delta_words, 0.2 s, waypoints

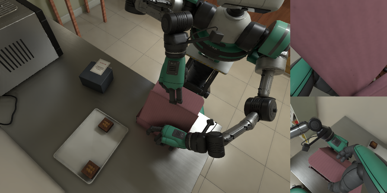R 161 447 295, 39 91 11, -30 25 -92, 64, tips 15 7 125, 23 86 126, 6 85 125, -10 40 66, -22 38 60. L 114 638 172, -35 93 -9, 80 25 -55, 95, tips 16 9 124, 24 -101 126, 6 -102 125, -10 -40 67, -21 -39 59. Base. Camera 1586, 7 86 51, 100 -8 0

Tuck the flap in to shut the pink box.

R left 3 down 6 near 5 tipaway 3 tipright 2 close 7t500503500i501497500m500496500r500500499l500500500 L right 0 open 1t500500500i500497499m500500500r500500500l500500500 B500500500
